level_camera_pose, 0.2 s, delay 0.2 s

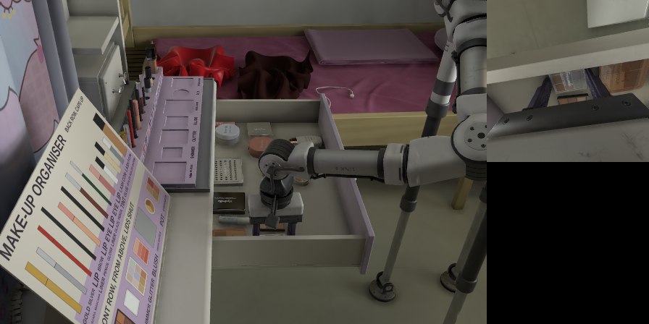R 79 786 798, 0 100 0, -100 0 -9, 64. Base. Camera 804, 1 58 81, 100 -2 0
R520696450500600500400500491064 B500500500

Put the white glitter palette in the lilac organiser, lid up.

R517678456500600500400500492060
